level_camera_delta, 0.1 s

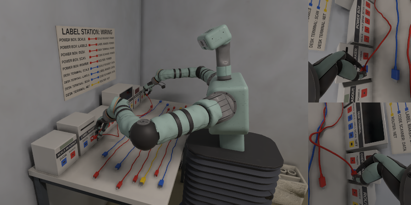R -40 461 1472, -11 90 43, -96 1 -27, 2, tips 13 28 104, 14 48 105, 5 38 53. L -248 474 833, -35 90 -27, 62 0 -79, 1, tips 13 -30 104, 13 -51 106, 5 -37 55. Base. Camera 574, 1 34 94, 100 -4 0

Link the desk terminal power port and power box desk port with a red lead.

R485499456499481500498t502510497i501492497m500499501 L508492523500517499499t500495499i501507498m500500500 B500500500
